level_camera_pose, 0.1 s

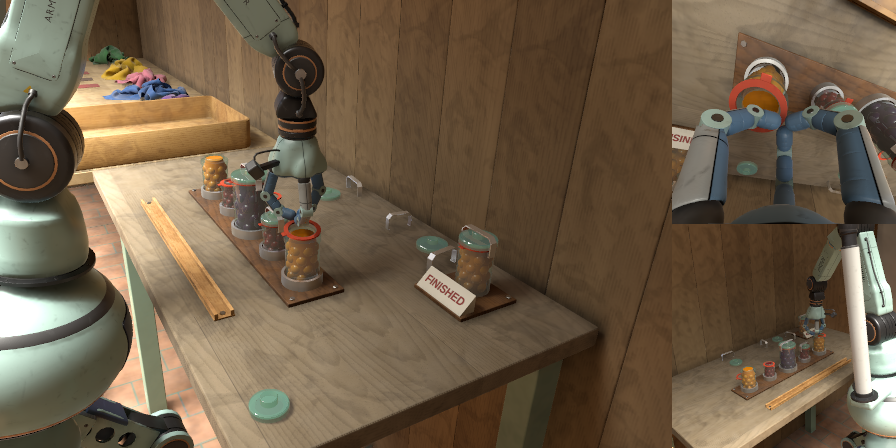R -57 383 849, -1 100 4, -32 -4 95, 6, tips 0 -12 133, 9 5 132, -8 5 132. Base. Camera 491, 1 42 91, 100 -2 0
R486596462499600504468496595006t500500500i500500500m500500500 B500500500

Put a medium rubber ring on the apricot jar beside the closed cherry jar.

R486597462499600504468496595000t500505497i499497499m501497499
